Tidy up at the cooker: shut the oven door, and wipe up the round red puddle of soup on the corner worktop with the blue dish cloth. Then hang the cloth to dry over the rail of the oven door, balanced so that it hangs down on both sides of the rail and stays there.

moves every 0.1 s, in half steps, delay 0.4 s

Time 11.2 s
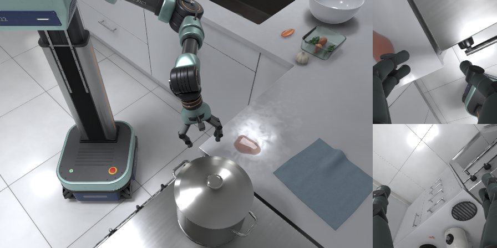C551 R365624352500600500600500500126t500425646i512574647m488574647e334592421 L516697394525595484406520474072t500545645i512456647m488456647e496643483

L602480500479482485500
L593482498474482481500
L582484493470484480500
L568488488469488482500
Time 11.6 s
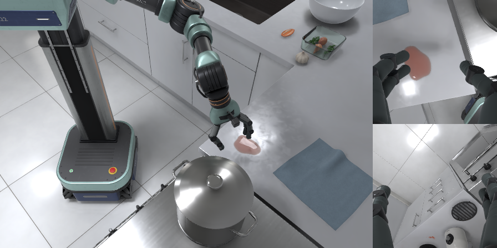C551 R365624352500600500600500500126t500425646i512574647m488574647e334592421 L542693391537590477414525456072t500545645i512456647m488456647e496642481

L562488486469490482500
L556488484466492483500
L549484484465494484500
L542480486465498484500
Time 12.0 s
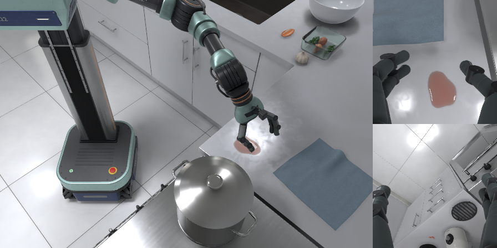C551 R365624352500600500600500500126t500425646i512574647m488574647e333592421 L560690388552578464423524441072t500545645i512456647m488456647e497640482

L535478489466502485500
L526480494471502489500
L515482496479502492500
L506488499489502495500
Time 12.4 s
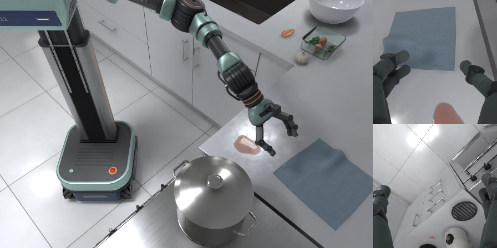C551 R365624352500600500600500500126t500425646i512574647m488574647e333592421 L571687384561560448427517434072t500545645i512456647m488456647e497641483

hold
hold
hold
hold
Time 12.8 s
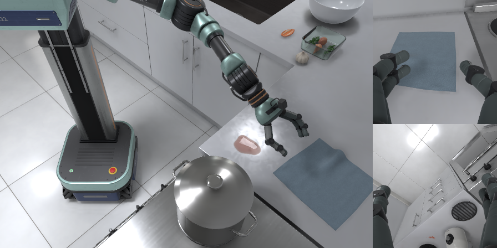C551 R365624352500600500600500500126t500425646i512574647m488574647e333592421 L575684382563550440427512433072t500545645i512456647m488456647e497641484

L495496506
L493496507
L494494505
hold
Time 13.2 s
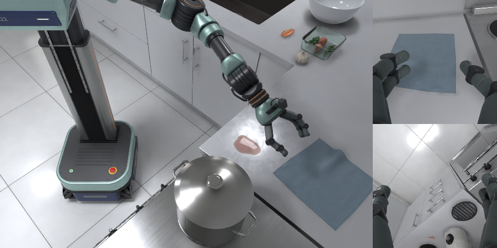C551 R365624352500600500600500500126t500425646i512574647m488574647e333592421 L575684382563550440427512433072t500545645i512456647m488456647e497641484

hold
hold
R495508506e501516498 L496506505e500514497
R495524506e501532498 L496522505e500530497
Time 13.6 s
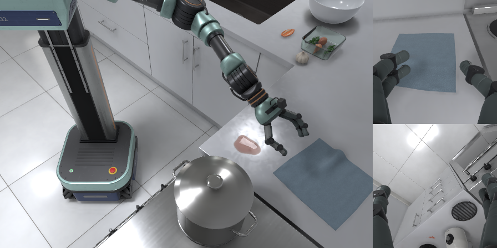C551 R365624352500600500600500500126t500425646i512574647m488574647e333592421 L575684382563550440427512433072t500545645i512456647m488456647e498640485

R495540506e501548498 L496536505e498544496
R495542506e502554497 L498540503e498548496
R497542508e502542501 L498538503e498548496
R497528508e499520504 L496524502e500536497
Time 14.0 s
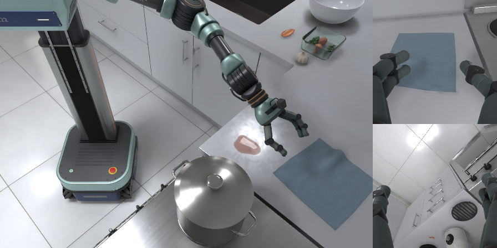C551 R364628352500600500600500500126t500425646i512574647m488574647e334595420 L575688383563550441427512433072t500545645i512456647m488456647e498642485

Re498504506 L495506504
R494500508
hold
hold
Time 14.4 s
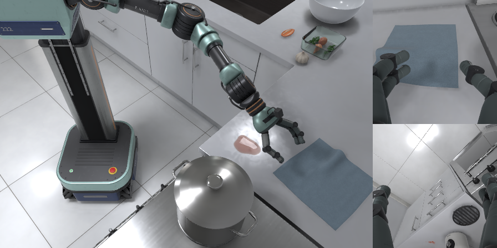C551 R365636352500600500600500500126t500425646i512574647m488574647e334604421 L575695382563550441427512433072t500545645i512456647m488456647e498651485

L498498503
R496500505 L500502503
L508518499
L517538493
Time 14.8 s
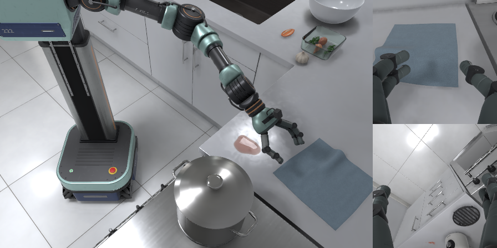C551 R365636352500600500600500500126t500425646i512574647m488574647e334604421 L575695382563550440427512433072t500545645i512456647m488456647e498651485

L521552488
L519558487
L510552493
L503538500
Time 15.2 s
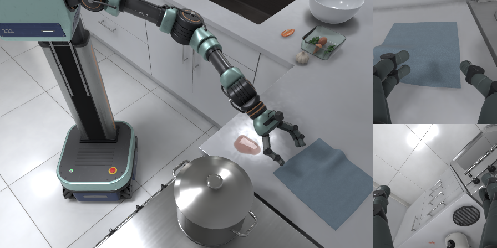C551 R365635352500600500600500500126t500425646i512574647m488574647e334603421 L578701381563550440427512433072t500545645i512456647m488456647e495657481

L499526504
L496520505500498500500
hold
L496504505
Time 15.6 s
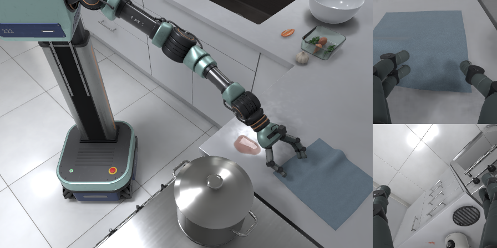C551 R365636352500600500600500500126t500425646i512574647m488574647e333603421 L580712379562550440427512433072t500545645i512456647m488456647e489664470

Lt500500501
hold
Lt500495501i500505500m500505500
Lt500495500
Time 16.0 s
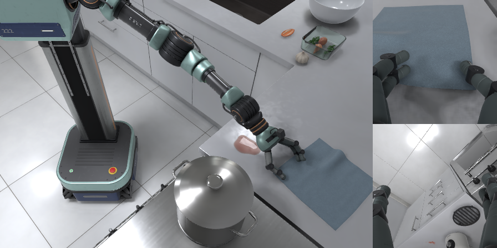C551 R364635352500600500600500500126t500425646i512574647m488574647e333603421 L580714379563550440427511433072t500545645i512456647m488456647e488665468

L499506504i500505500m500505500
L499506504504500498500t500495500i500505500m500505500
Re498510499 Lt500495500i500505500m500505500
L498508506504502498500t500495500i500505500m500505500
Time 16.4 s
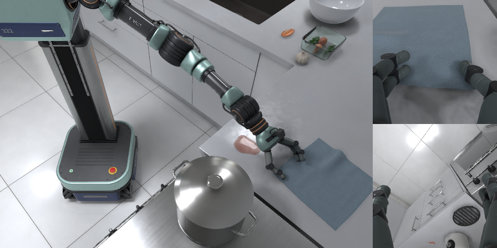C551 R364636352500600500600500500126t500425646i512574647m488574647e334603421 L580714379563550440427511433067t500543646i512459647m488458647e488665468

Lt500495500i500505500m500505500
L500508507505500496500t500495500i500505500m500505500
L501508508507500497500t500495500i500505500m500505500
L501508508507502497500i500505500m500505500
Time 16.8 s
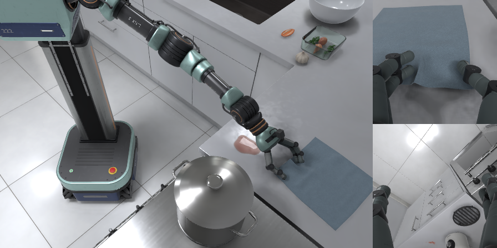C551 R364636352500600500600500500126t500425646i512574647m488574647e334604421 L580714378562549439426512434059t500540646i512465647m488463647e487665467

L501508508507502497500t500495500i500506500m500505500
L500508510508502496500t500495500i500506500m500506500
Li500506500m500506500
Lt500495500i500506500m500506500
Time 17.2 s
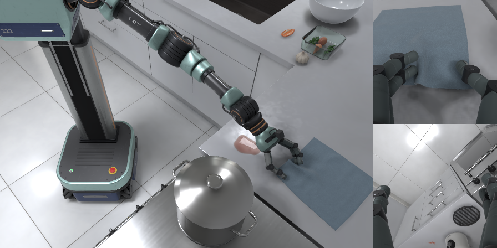C551 R364636352500600500600500500126t500425646i512574647m488574647e334603421 L580714378562549439426514435053t500539646i512470647m488468647e487665467

Lt500495500i500506500m500506500
L501508508t500494500i500506500m500506500
Li500506500m500506500
Lt500494500i500506500m500506500
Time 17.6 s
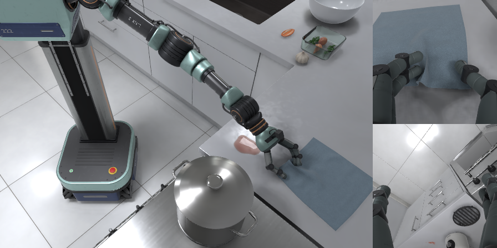C551 R364636352500600500600500500126t500425646i512574647m488574647e334603421 L580713378562549439425516436043t500537646i512478647m488475647e488665468

L500506507504500498500t500494500i500506500m500506500
Lt500494500i500506500m500506500
Lt500494500i500506500m500506500
Lt500494499i500506499m500507499
